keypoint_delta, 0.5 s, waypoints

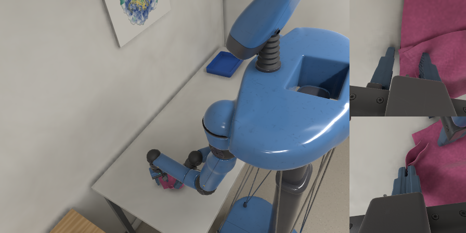R -193 1252 793, -55 82 -14, -16 7 99, 2. L -279 1270 846, 0 100 0, 95 0 31, 42. Base. Camera 2086, -11 68 73, 99 16 0

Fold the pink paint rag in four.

R500500501499500504501499495 L502502501487499495529501509 B500500500
